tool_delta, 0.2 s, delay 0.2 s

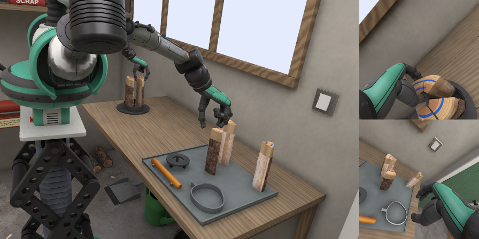R 138 346 835, 2 100 -1, 94 -1 34, 42, tips 15 18 125, 24 75 126, 7 75 125, -10 40 66, -21 39 60. L -182 454 1678, 2 100 3, -91 3 -41, 34, tips 16 -20 124, 24 -68 125, 6 -70 125, -10 -43 56, -22 -42 51. Base. Camera 643, 4 38 92, 99 -11 0

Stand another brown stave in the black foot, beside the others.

R499500500500500500499t500500500i500500500m500500500r500500500l501500500 L500500500500500500508t500504500i500496500m500495500r500500500l501501501 B500500500
